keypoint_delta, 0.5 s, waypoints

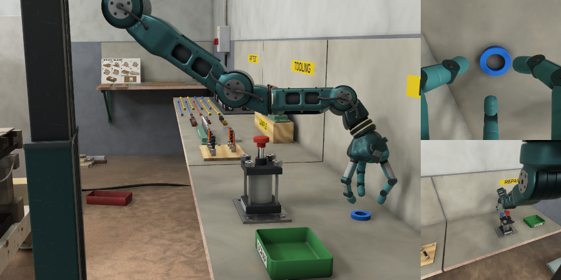R 381 374 1166, 0 100 0, -82 0 58, 59, tips 0 -38 153, 33 19 153, -33 19 153. Base. Camera 433, 0 20 98, 100 1 0

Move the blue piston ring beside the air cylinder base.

R493544502503501496496500502t500500499i500500500m500500500
